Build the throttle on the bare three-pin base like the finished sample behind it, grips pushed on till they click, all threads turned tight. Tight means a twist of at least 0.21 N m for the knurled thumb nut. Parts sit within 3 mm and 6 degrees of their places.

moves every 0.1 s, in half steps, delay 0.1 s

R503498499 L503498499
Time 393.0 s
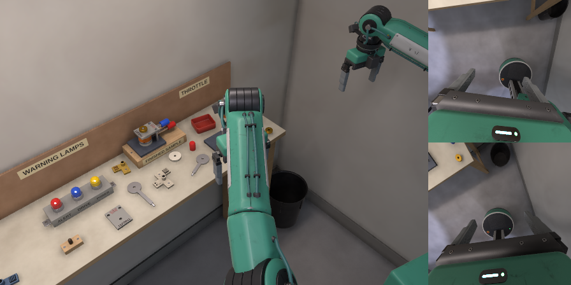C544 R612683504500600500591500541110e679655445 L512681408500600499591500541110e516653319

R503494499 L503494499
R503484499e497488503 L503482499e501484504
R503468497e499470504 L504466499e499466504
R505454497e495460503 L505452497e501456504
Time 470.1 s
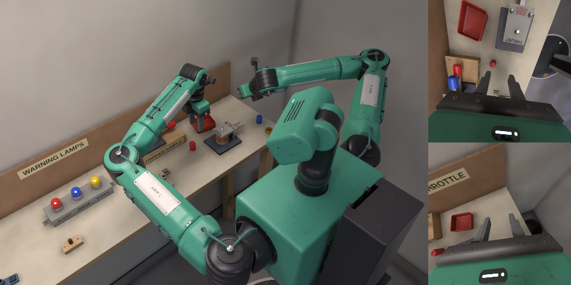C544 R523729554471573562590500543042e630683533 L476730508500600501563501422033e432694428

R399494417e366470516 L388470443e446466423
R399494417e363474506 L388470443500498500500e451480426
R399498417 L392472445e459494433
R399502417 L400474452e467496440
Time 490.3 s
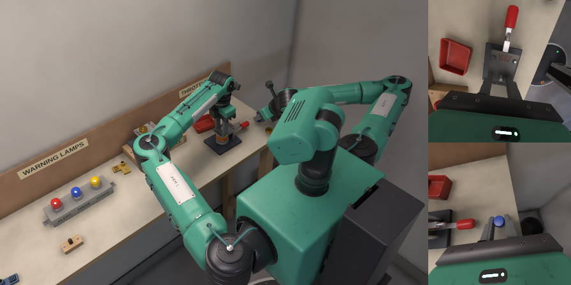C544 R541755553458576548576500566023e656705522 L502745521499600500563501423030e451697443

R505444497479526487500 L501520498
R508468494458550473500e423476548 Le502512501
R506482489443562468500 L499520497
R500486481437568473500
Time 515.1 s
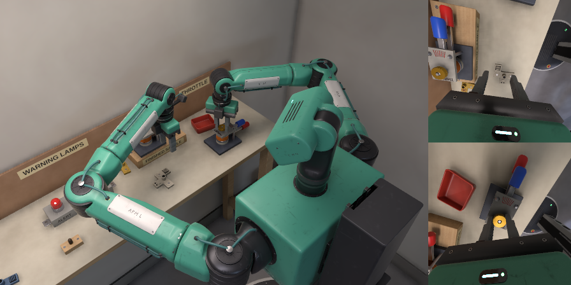C544 R503744521500600500590500457027e593698540 L455732487500600500563500423050e415694404

R503498499500620500500
R503498499500620500500
R503498499500620500500e498492499
R503498499500620500500
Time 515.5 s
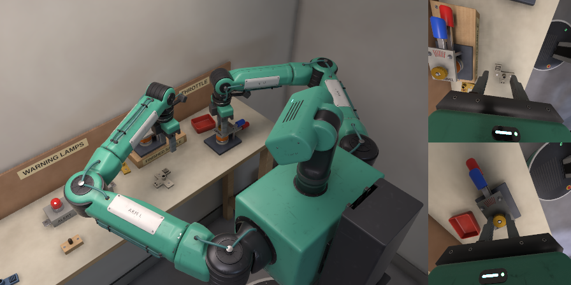C544 R503744521500600500523500403027e594697540 L455732487500600500563500423050e415694404

R503498499500622500500
R503498499500622500500
R503498499500620500500
R503498499500620500500e496490499
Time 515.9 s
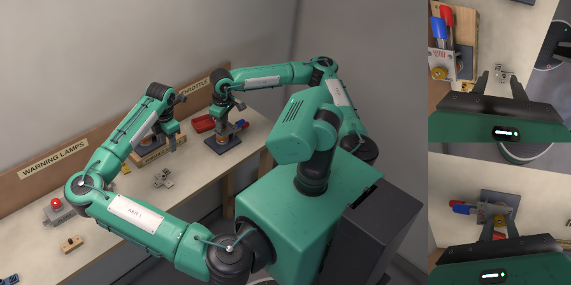C544 R503744522500600500438500422027e594695540 L455732487500600500563500423050e415693404

R503498499500620500500
R503498499500620500500
R503498499500620500500
R503498499500620500500
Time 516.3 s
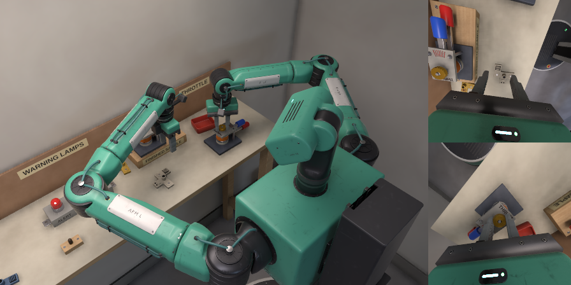C544 R503744522500600500400500499027e594694540 L455732487500600500563500423050e415694404

R503498499500620500500e496490499
R503498499500594500500
R503498499500546500500
hold
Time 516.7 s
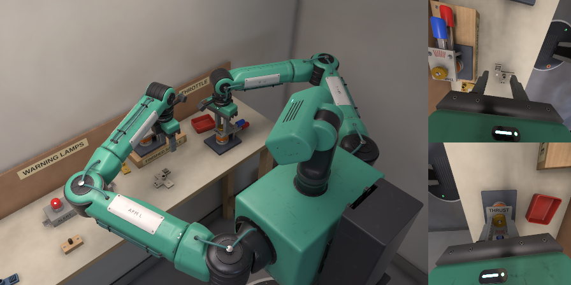C544 R503744521500600500431500573027e594692540 L455732487500600500563500423050e415693404

hold
R501498498500500500512
hold
hold
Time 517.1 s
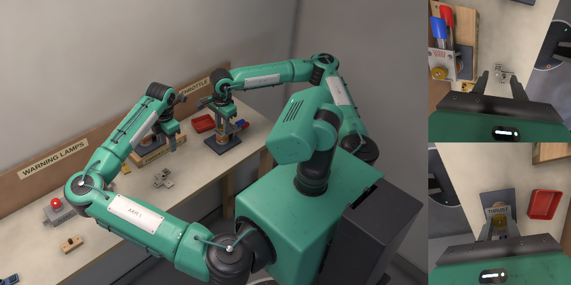C544 R503744522500600500436500577039e594692540 L455732487500600500563500423050e415693404

hold
R501498498502490501500
R501498498502450501500
R501498496500406500500
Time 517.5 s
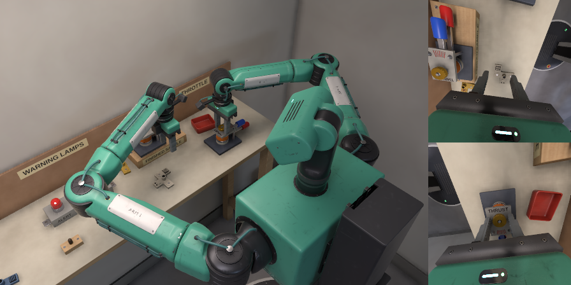C544 R503744522500600501430499572039e594692540 L455732487500600500563500423050e415694404

R501498496500384500500
R501498498500380500500e496508501
R501498498500380500500
R501498498500380500500
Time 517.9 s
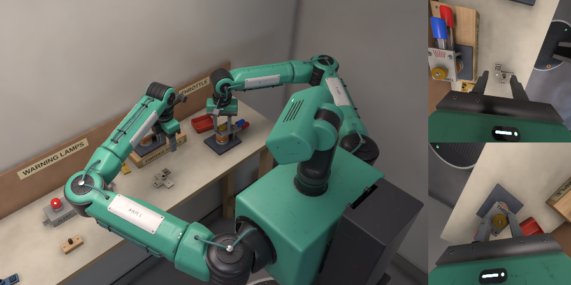C544 R503744522500600500400500495039e594694540 L455732487500600500563500423050e415693404

R501498498500380500500e496506501
R501498498500380500500
R501498498502380501500
R501500498502378501500
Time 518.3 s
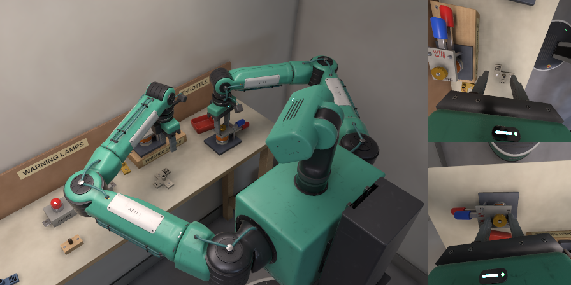C544 R503744522500600500442500419039e594695540 L455732487500600500563500423050e415693404

R501498498500380500500e500502500
R501498496500380500500
R501496498500380500500
R501496498500380500500
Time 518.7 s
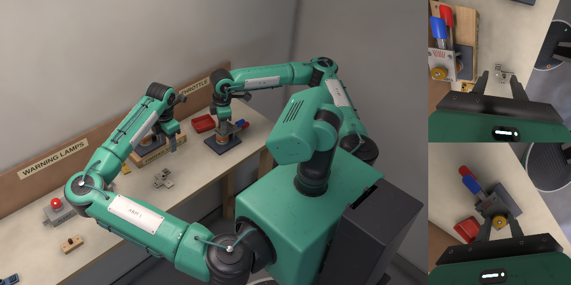C544 R503744521500600500528500404039e594696540 L455732487500600500563500423050e415694404

R501500498500380500500
R501500498500380500500e496506501
R501498498500380500500
R501498498500380500500
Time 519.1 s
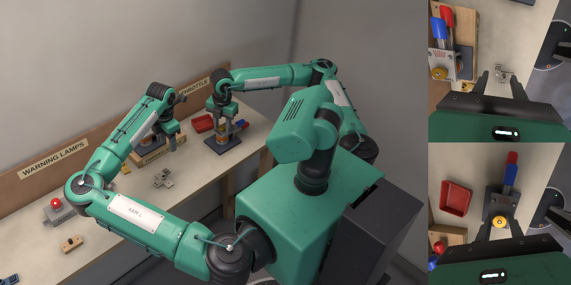C544 R503744522500600500592500461039e594698540 L455732487500600500563500423050e415693404

R501500496500380500500
R501498498500378500500e500500500
R501498498502380501500
R501496498502380501500
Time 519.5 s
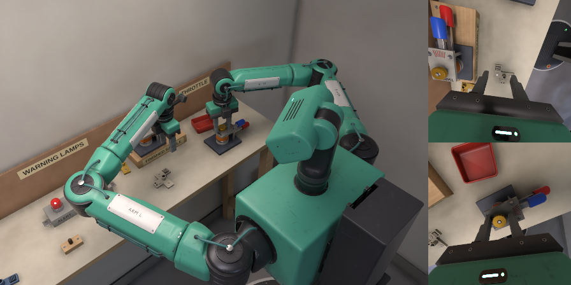C544 R503744522500600500587500549039e594698540 L455732487500600500563500423050e415693404

R501496498500380500500
R501498498500388500461
R501500498500430500500
R501500498500474500500
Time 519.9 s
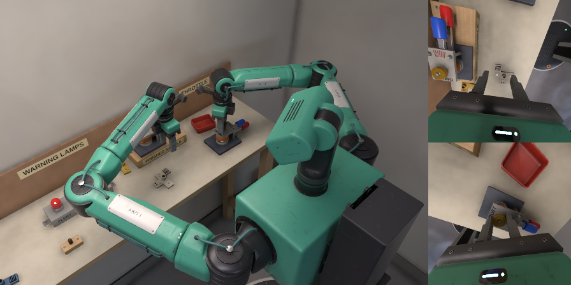C544 R503744521499600500523500597029e594699540 L455732487500600500563500423050e415693404

hold
R501498498501508498500
R501498498501550498500e494494500
R501498498500596500500
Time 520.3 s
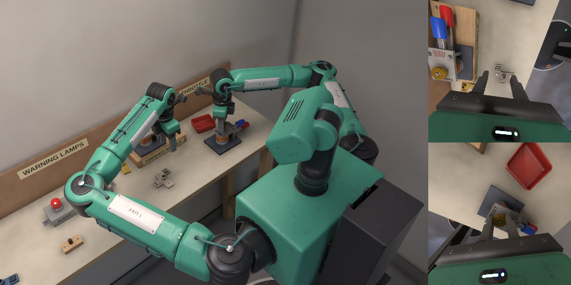C544 R503744521500600500525500597027e593700540 L455732487500600500563500423050e415693404

R501500498500616500500
R503500499500620500500e498498499
R503500499500620500500
R503500499500620500500
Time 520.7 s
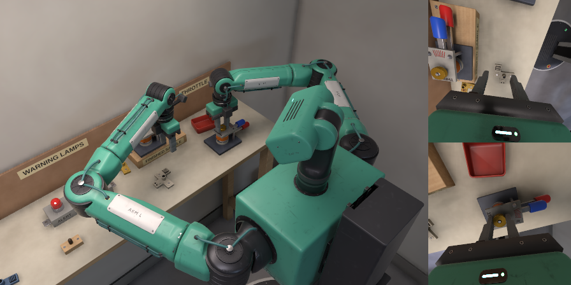C544 R503744521500600500590500545027e593698540 L455732486500600500563500423050e415693404

R503500499500620500500
R503500499500622500500e498492499
R503500499500622500500
R503500499500620500500
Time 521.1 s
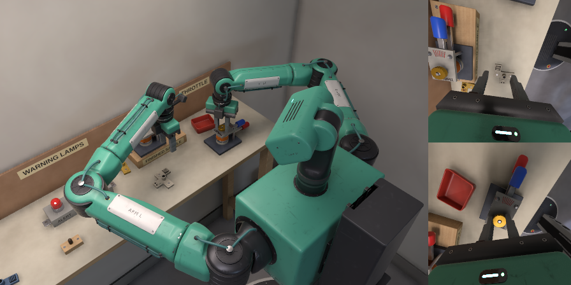C544 R503744521500600500590500457027e594698540 L455732487500600500563500423050e415693404

R503500499500620500500
R503500499500620500500
R503500499500620500500e498492499
R503500499500620500500
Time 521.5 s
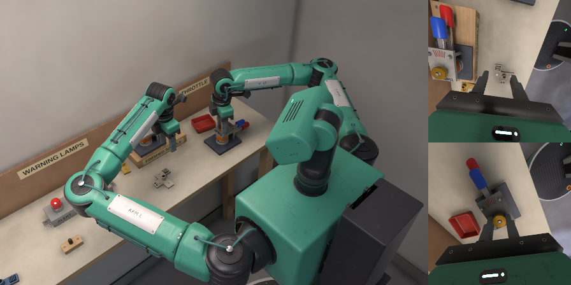C544 R503744521499600500524500403027e594697540 L455732487500600500563500423050e415693404

R503500499500622500500
R503500499500622500500
R503500499500620500500
R503500499500620500500e498492499
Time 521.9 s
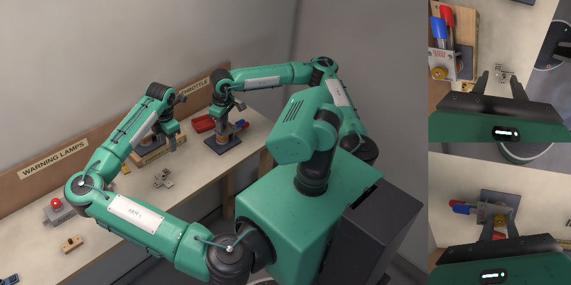C544 R503744522499600500438500422027e594696540 L455732487500600500563500423050e415694404

R503500499500620500500
R503500499500620500500
R503500499500620500500
R503500499500620500500e498492499
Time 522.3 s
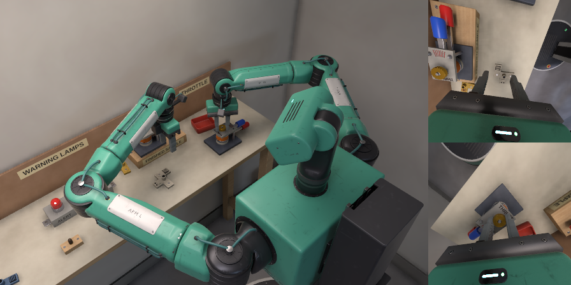C544 R503744522500600501400500499027e594694540 L455732487500600500563500423050e415694404

R503500499499620502500
R503500499499612502500
R503500499500570500500
R503500499500526500500
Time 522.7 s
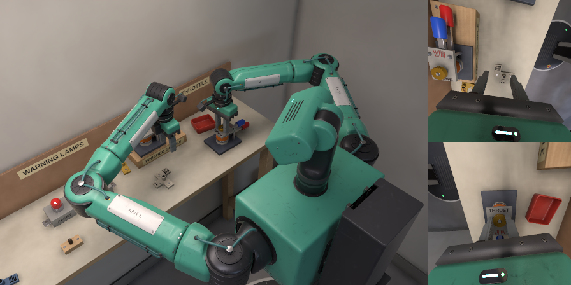C544 R503744521500600500432500573027e594693540 L455732487500600500563500423050e415693404

hold
hold
R503500499500500500512
hold
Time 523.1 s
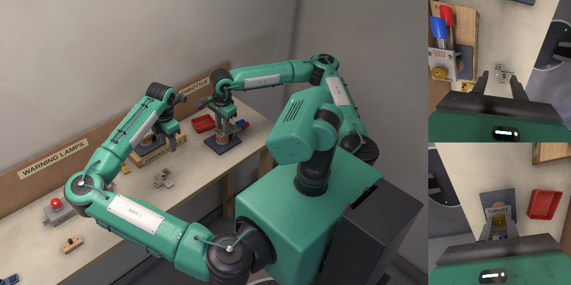C544 R503744522500600500436500577029e594693540 L455732487500600500563500423050e415693404

R501498498
hold
R499496496500490500500
R501498498500450500500
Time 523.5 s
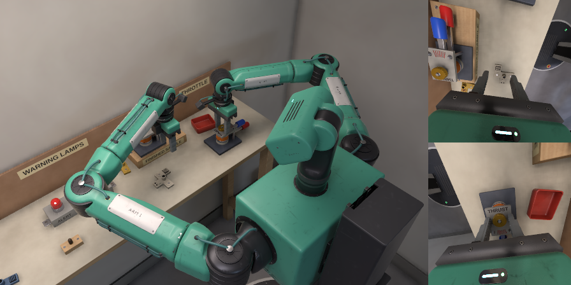C544 R503744522500600500435500576039e594693540 L455732487500600500563500423050e415693404

R501498498500406500500
R501498498500384500500e494506500
R501498498500380500500
R501498498502380501500
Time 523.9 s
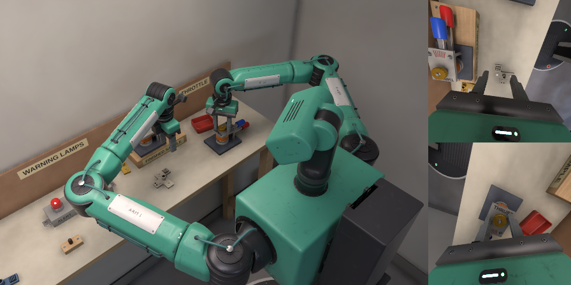C544 R503744522500600500401500517039e594694540 L455732487500600500563500423050e415694404

R501498498502380501500e496506501
R501498496500380500500
R501500496500380500500
R501500498500378500500
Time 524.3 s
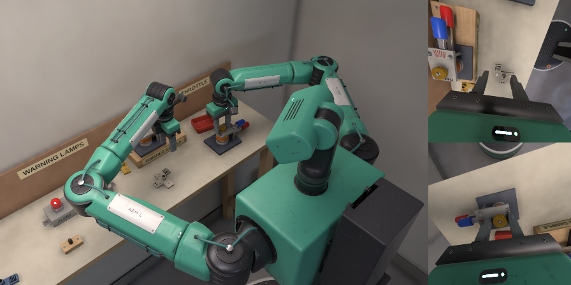C544 R503744521500600500425500434039e594695540 L455732487500600500563500423050e415693404

R500498500500380500500e500500500
R501498498500380500500
R501496498500380500500
R501496498500380500500
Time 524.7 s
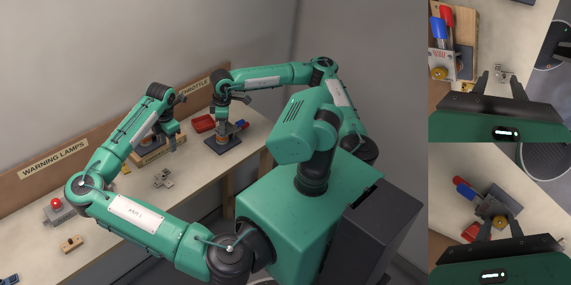C544 R503744522500600500506500400039e594696540 L455732487500600500563500423050e415694404

R501498498500380500500
R501500496500380500500
R501500496500380500500e500500500
R501498498500380500500
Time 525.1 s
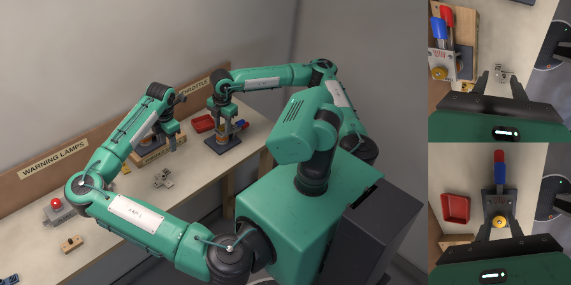C544 R503744521500600500582500442039e593698540 L455732487500600500563500423050e415694404

R501496498500380500500
R501498498500380500500
R501498498500380500500
R501498498500380500500e496504501
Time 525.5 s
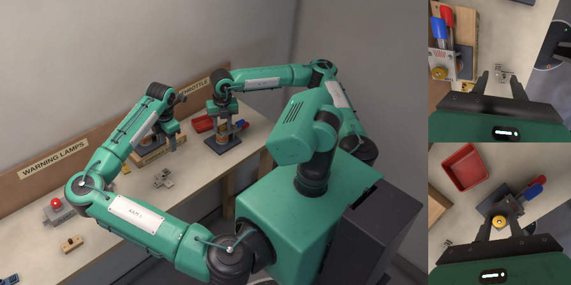C544 R503744521500600500596500528039e594698540 L455732487500600500563500423050e415694404

R501498498500380500500
R501498498500380500500
R501500498500388500461
R501498498502428501500
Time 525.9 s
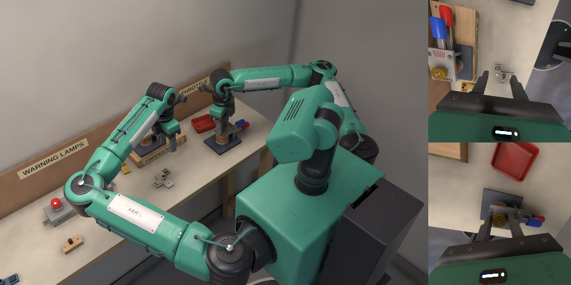C544 R503744522500600500539500592039e593699540 L455732487500600500563500423050e415693404

hold
hold
R501498498500508500500
R501498498500550500500e500494500
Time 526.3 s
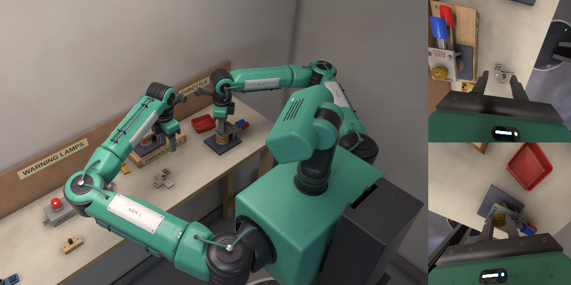C544 R503744521500600500519500598027e593700540 L455732487500600500563500423050e415693404

R501498498500596500500
R501498498500616500500
R501498498500620500500
R501498498500620500500e500492500
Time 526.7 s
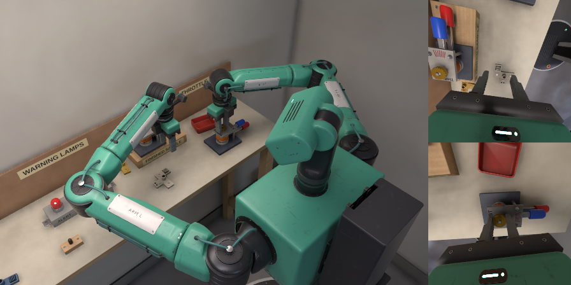C544 R503744521500600500577500563027e593699540 L455732487500600500563500423050e415694404

R503498499500620500500
R503498499500620500500
R503498499500620500500
R503498499500620500500
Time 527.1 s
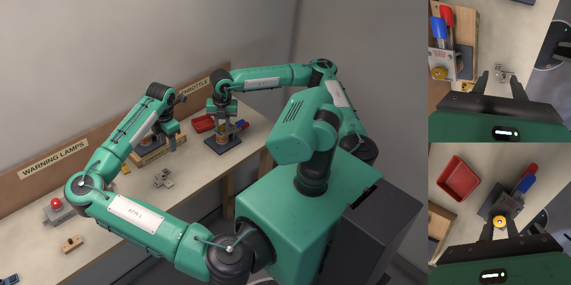C544 R503744521500600500598500479027e593698540 L455732487500600500563500423050e415694404

R503498499500620500500
R503498499500620500500e500494500
R503498499500622500500
R503498499500622500500
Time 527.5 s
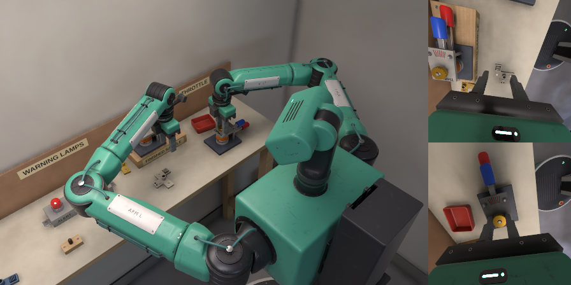C544 R503744521500600500545500410027e594697540 L455732487500600500563500423050e415693404

R503498499500620500500
R503498499500620500500e498492499
R503498499500620500500
R503498499500620500500
